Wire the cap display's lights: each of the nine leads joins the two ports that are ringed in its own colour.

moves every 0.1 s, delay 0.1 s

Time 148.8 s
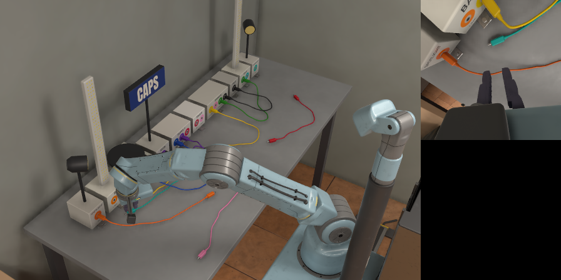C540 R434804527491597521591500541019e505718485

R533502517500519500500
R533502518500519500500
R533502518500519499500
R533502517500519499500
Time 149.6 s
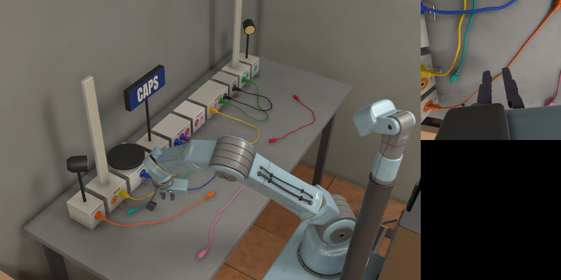C540 R464806542503597523599500484019e511710484

R533502517501519500500
R532502517501519500500
R532504516500519500500e498501502
R531505515500519499500e496503504
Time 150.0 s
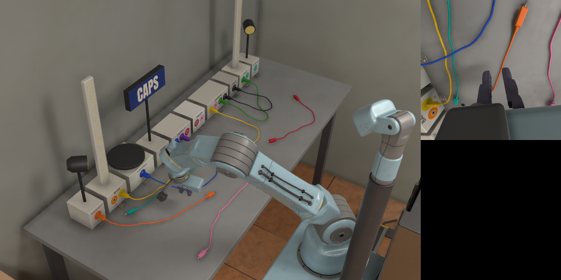C540 R478807549510597522590500456019e512709485

R529506514500519499500e496503506
R526506514500518500500
R523506512500516500500
R518505509500513500500
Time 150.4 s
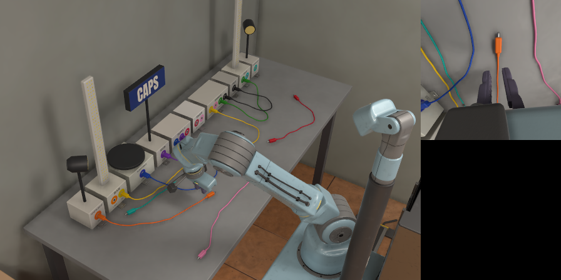C540 R492810556517597517572500430019e510710489

R512504506500509500500
R509503504500506500500
hold
hold
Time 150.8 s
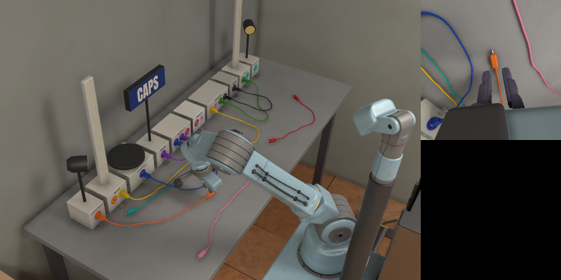C540 R497811559518597515563500422019e510711490

hold
R500500500
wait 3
R500506501500500500503
R501513503
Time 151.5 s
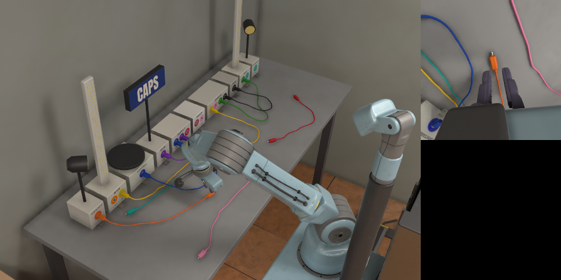C540 R497812559518597515563500422019e509711491

R501518503
R501518503
R501515502
R500511500
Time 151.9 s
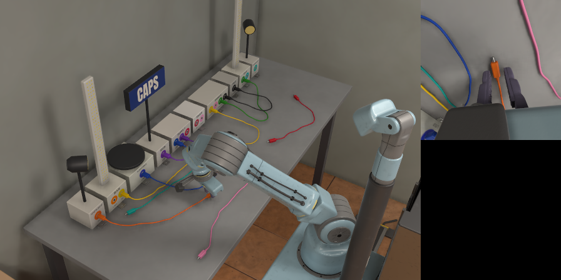C540 R498819560519597515563500422022e507715493

R500505500
hold
hold
hold
R500500500500500499478
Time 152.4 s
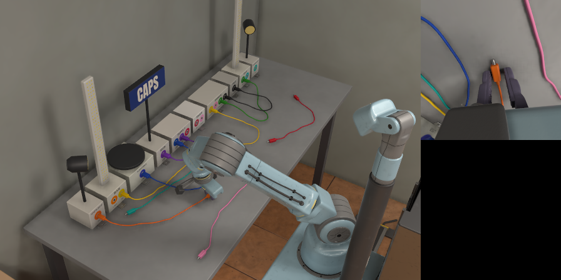C540 R498821560519597515563500422022e505716494

hold
hold
hold
hold
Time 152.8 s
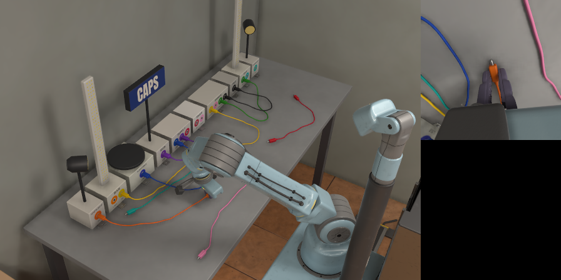C540 R498821560519597515563500422012e505717494

hold
hold
hold
R498491499500498500500
R495483498500495500500
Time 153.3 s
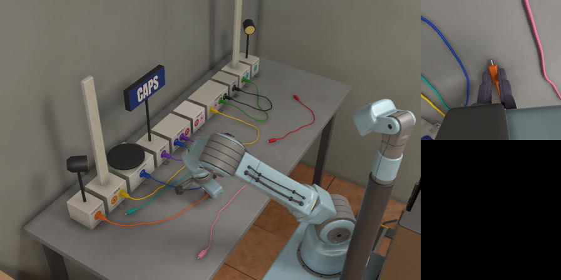C540 R498820560519597515563500422011e506716493

R490482496500490500500
R485487496500485500500
R483489495500482500500
R482489495500481500500
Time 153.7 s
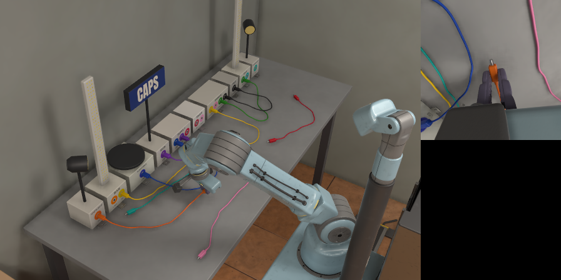C540 R493814558516597518576500435011e510711491

R481488495500481500500
R481489494500481500500
R482490494500481501500
R481491494500481501500
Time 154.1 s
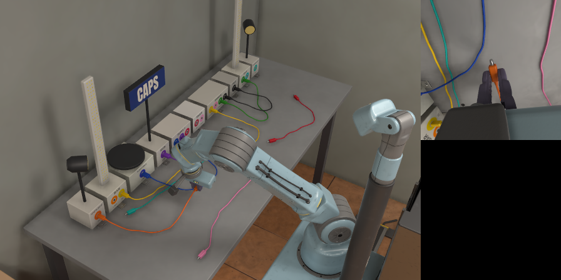C540 R486809557511597522590499456011e512708490

R480492495500481500500
R479495494500481500500
R478497493501481500500
R477498493501481500500
